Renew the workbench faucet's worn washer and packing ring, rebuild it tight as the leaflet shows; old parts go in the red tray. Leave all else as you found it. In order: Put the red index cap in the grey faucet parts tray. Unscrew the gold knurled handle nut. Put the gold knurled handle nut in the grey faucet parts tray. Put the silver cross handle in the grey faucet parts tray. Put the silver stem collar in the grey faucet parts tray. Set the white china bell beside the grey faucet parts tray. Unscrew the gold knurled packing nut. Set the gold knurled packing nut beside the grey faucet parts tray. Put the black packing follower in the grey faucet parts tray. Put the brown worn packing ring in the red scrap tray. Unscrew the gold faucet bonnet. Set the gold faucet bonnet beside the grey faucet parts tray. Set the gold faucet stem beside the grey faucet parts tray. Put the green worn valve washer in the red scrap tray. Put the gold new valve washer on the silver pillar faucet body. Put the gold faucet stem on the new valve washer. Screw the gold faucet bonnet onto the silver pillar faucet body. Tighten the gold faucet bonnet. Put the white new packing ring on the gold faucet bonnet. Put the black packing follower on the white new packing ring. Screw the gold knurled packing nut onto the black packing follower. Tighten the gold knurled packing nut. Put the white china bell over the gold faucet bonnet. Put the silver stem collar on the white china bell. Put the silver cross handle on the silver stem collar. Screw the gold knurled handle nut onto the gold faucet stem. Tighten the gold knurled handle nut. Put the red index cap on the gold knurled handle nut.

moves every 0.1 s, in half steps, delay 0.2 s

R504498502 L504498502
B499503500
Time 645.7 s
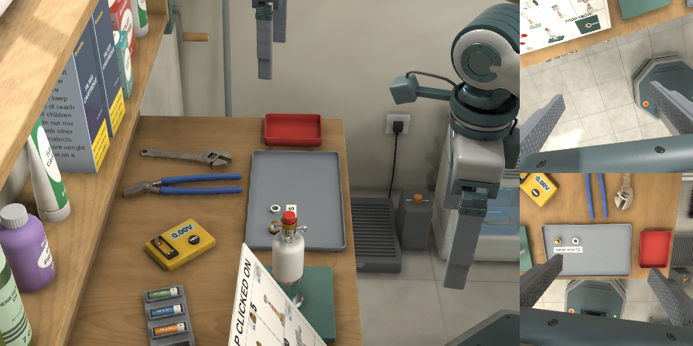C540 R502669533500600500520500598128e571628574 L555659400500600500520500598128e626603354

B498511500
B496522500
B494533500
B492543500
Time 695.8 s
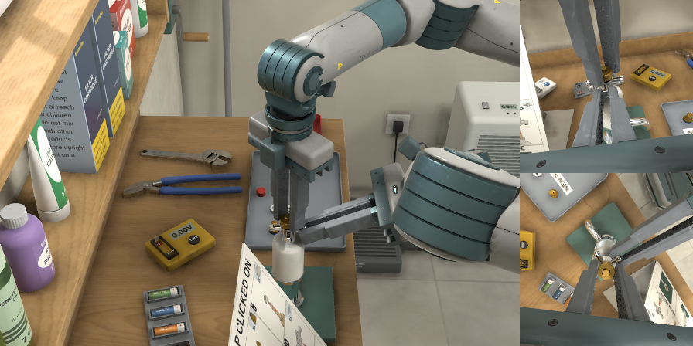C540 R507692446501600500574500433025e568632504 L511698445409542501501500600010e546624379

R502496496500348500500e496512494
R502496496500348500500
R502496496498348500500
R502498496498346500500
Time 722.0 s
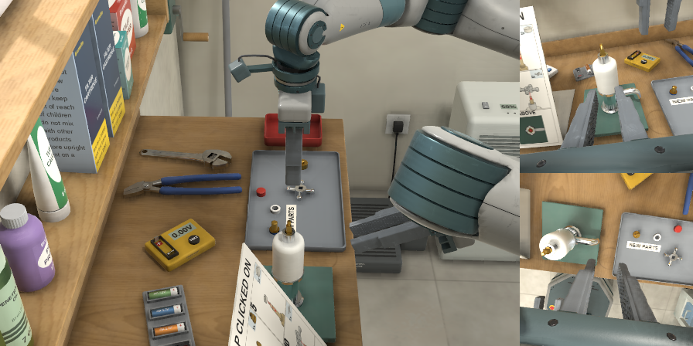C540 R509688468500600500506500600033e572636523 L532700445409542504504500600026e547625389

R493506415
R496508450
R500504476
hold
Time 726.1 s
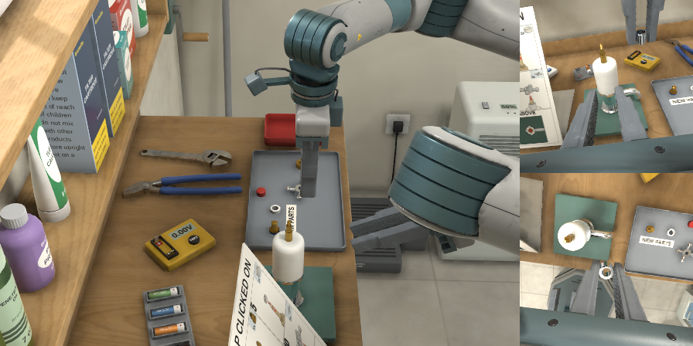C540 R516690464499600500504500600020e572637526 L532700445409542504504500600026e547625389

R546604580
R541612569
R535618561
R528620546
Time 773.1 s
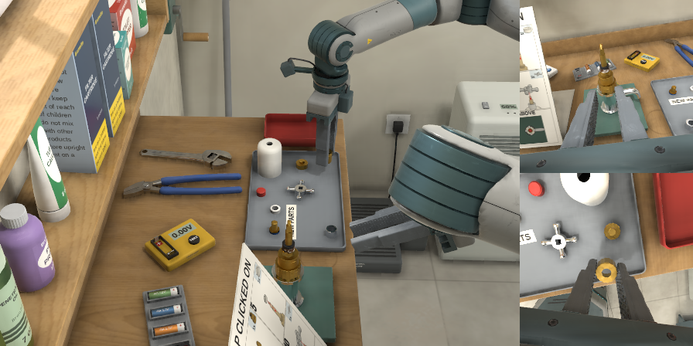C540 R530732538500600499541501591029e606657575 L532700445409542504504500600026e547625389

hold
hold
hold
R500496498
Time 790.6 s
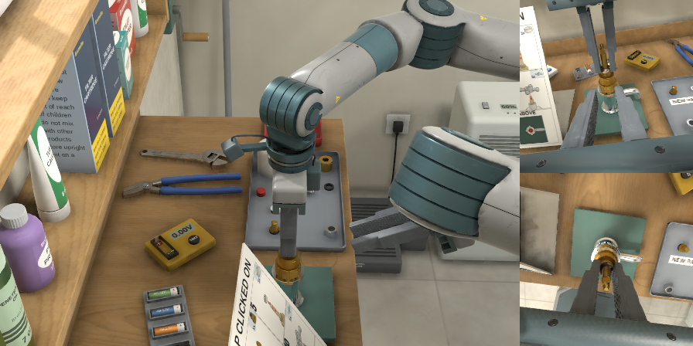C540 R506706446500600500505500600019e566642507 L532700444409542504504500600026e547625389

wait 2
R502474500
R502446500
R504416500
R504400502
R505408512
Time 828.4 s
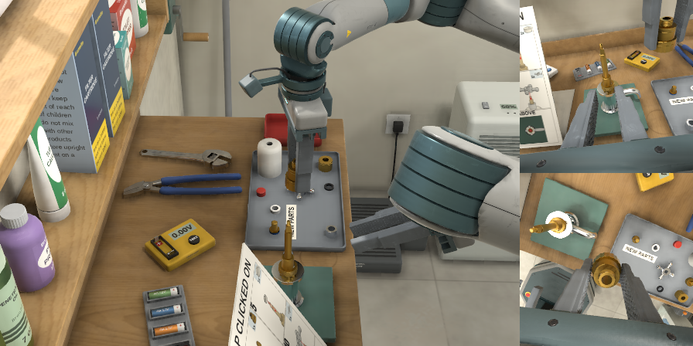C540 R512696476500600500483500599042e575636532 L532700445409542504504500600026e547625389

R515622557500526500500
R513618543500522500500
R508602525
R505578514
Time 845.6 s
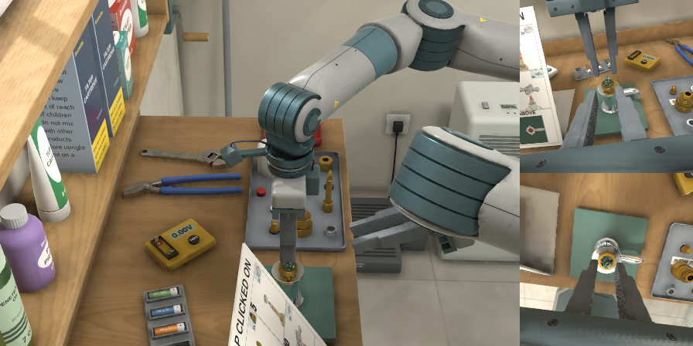C540 R506708446500600500504500600026e566642506 L532700444409542504504500600026e547625389

hold
R504496502
hold
hold
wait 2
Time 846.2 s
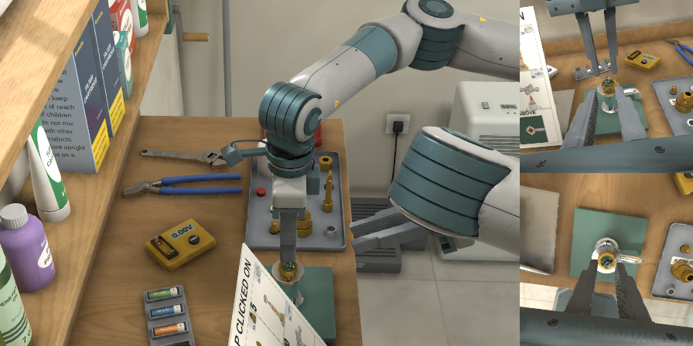C540 R506708446500600500504500600026e566642507 L532700444409542504504500600026e547625389

R502512500e498504496
R502524502
R502534502
R502536502
R502528500
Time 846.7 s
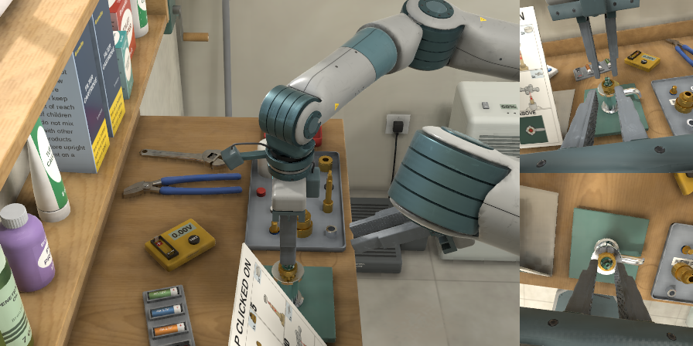C540 R506710446500600500504500600026e566642507 L532700444409542504504500600026e547624389

R502518500
hold
hold
hold
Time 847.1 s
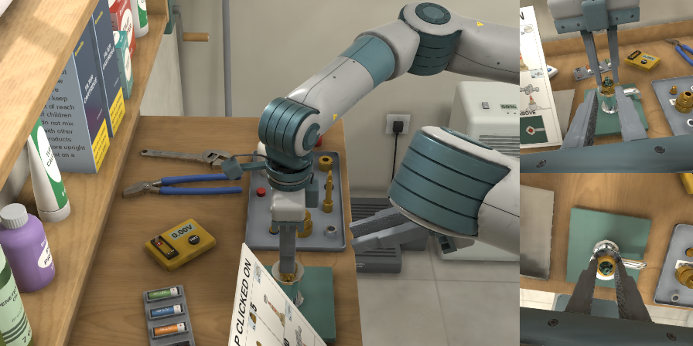C540 R506715446500600500504500600026e566645507 L532700444409542504504500600026e547624389

R502498500500500500474
hold
hold
hold
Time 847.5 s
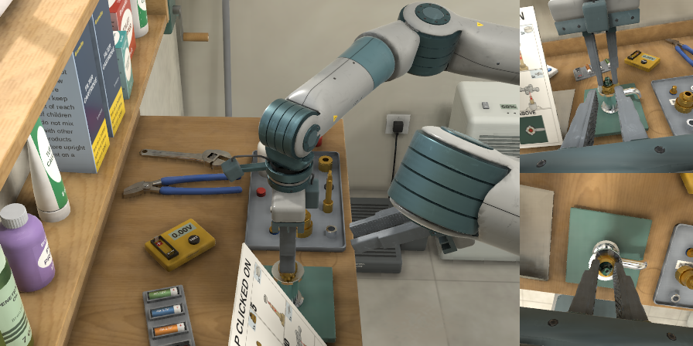C540 R506715446500600500504500600011e566645507 L532700444409542504504500600026e547624389

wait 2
R504480502
R503462508
R503452536500504500500
R503456568500506500500
R504466605500508500500
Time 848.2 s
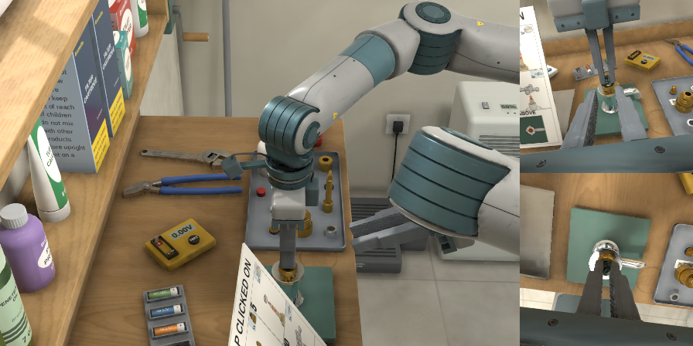C540 R506713446500600500504500600011e566644508 L532700444409542504504500600026e547624389

R504476631500510500500
R504484645500510500500
R504488651500512500500
R506492651500512500500
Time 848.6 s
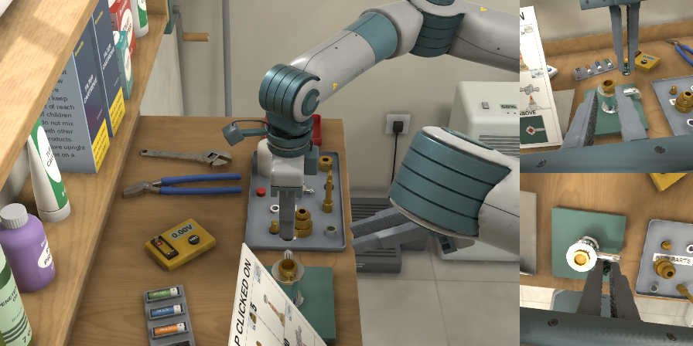C540 R506707460500600500508500600011e569641518 L532700444409542504504500600026e547624389

R506496653502512500500e541504592
R506500653502512500500e539506583
R504504653502512500500e542506578
R504506653500512500500e542508574
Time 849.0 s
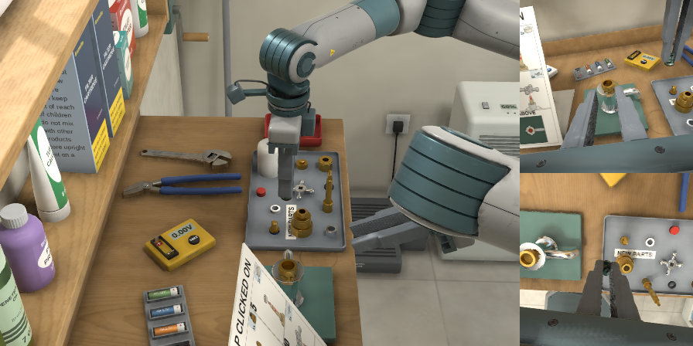C540 R507706484500600499514501599011e575641535 L532700445409542504504500600026e547624389

R504508653500512500500
R504510653500514500500
R504514651502514500500
R504518651502512500500
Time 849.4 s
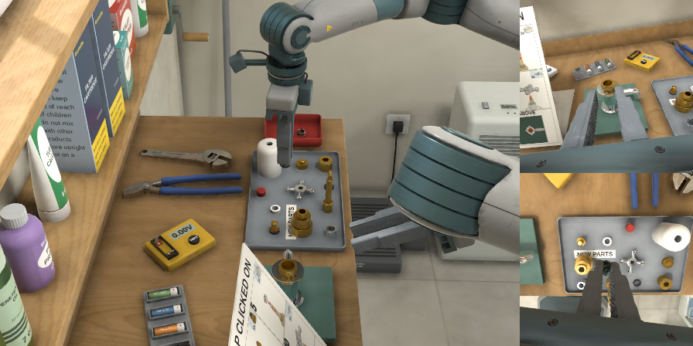C540 R507707509500600500521501598011e583642549 L532700445409542504504500600026e547625389

R504520649502512500500
R504526649502512500500
R504530649500512500500
R504536647500512500500
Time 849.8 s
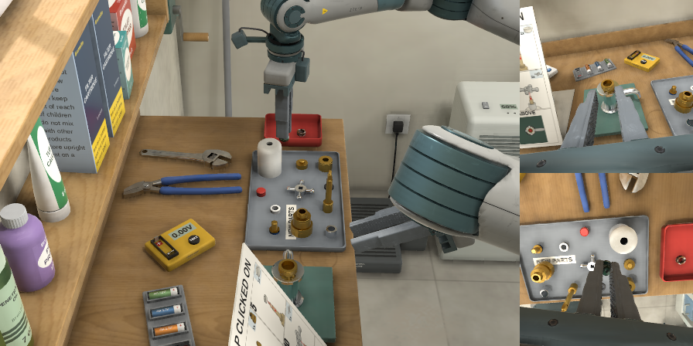C540 R507710533500600500528500596011e589645558 L532700445409542504504500600026e547625389

R505542643502512500500
R505556633502512500500
R504566619
R503568589502506500500
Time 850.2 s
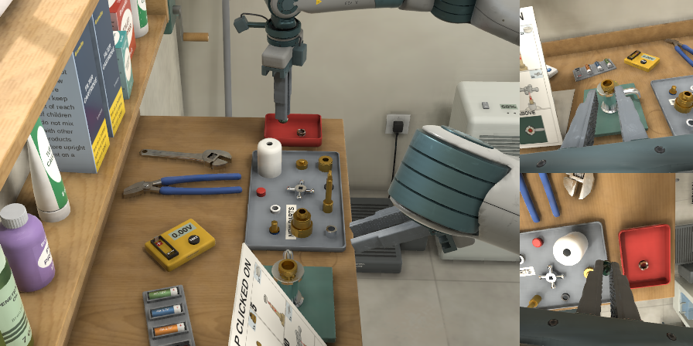C540 R507716557500600499534501594011e593650563 L532700445409542504504500600026e547625389

R503560556
R502542526
hold
hold
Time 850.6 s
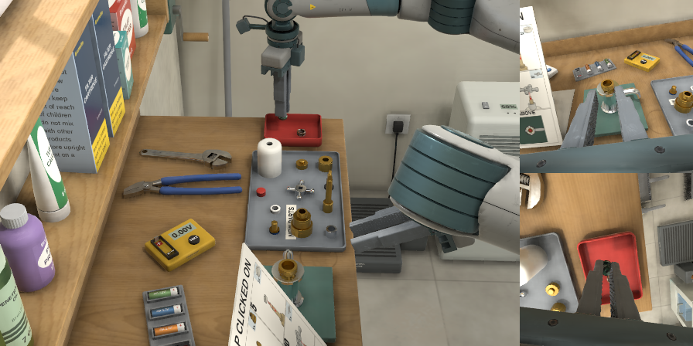C540 R508727573501600499538501593011e592656563 L532700445409542504504500600026e547625389

hold
hold
hold
hold
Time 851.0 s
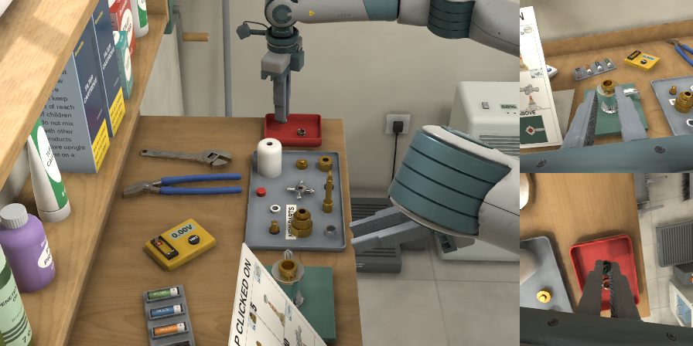C540 R508730575501600500538500592011e592658563 L532700445409542504504500600026e547625389

hold
R502494494
hold
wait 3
R504498496
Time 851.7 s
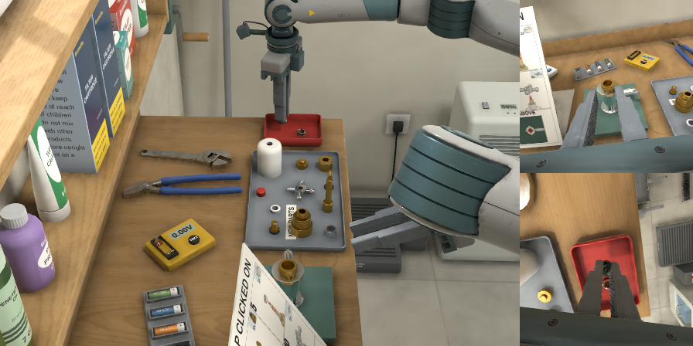C540 R508730574500600500538500593011e592658563 L532700445409542504504500600026e547625389

R504500496
R502502496
R502506496
R502508496
R502510498
R502510498
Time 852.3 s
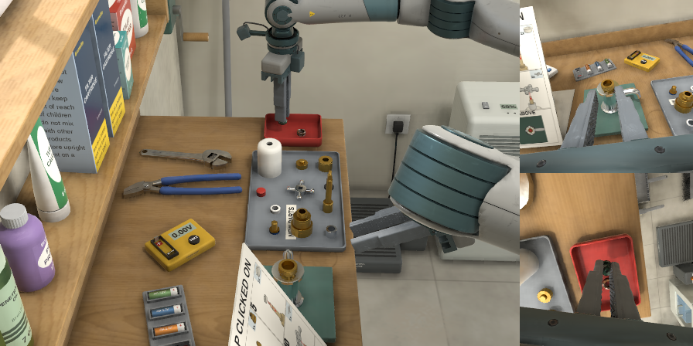C540 R508730574501600500538500592011e592658563 L532700445409542504504500600026e547625389

R502510498500500502500
R502510496
R502510498
R504512498
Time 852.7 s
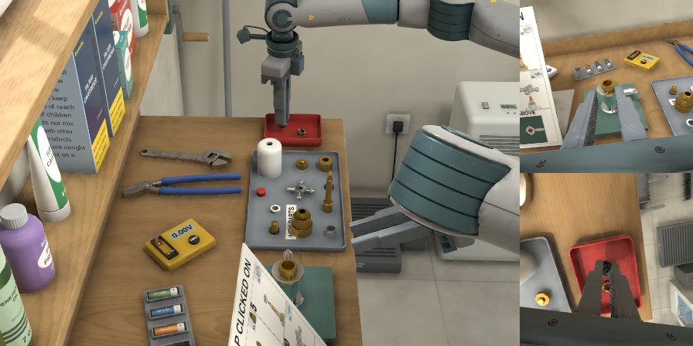C540 R508732574500600500538500593011e592659563 L532700445409542504504500600026e547625389

R504512498
R502512496
R502512496
R502508496
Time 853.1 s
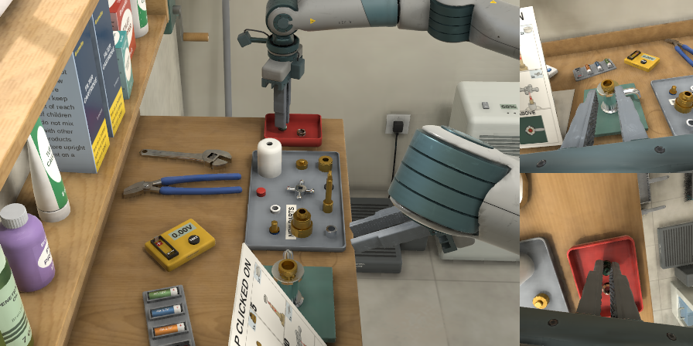C540 R508735574500600500538501593011e593661564 L532700445409542504504500600026e547625389

hold
hold
hold
R502498498502500500513
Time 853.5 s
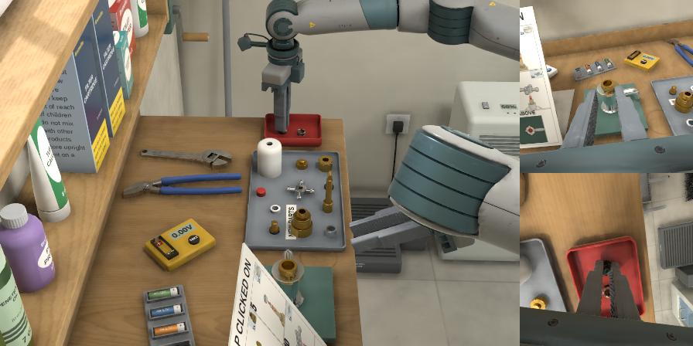C540 R508737574500600500538501593011e593662564 L532700445409542504504500600026e547625389

hold
hold
R502496498500500500500
R502492496
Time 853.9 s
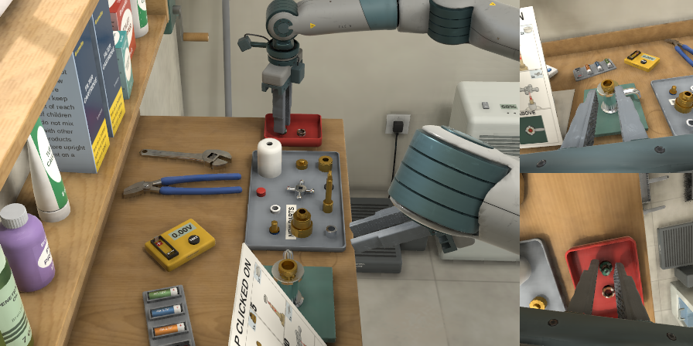C540 R508737574500600500538500593024e593662564 L532700445409542504504500600026e547625389

R502470496
R503444490
R500420470500496500500e495458492
R499412442500492500500e495452490
R497420407500488500500e487454485
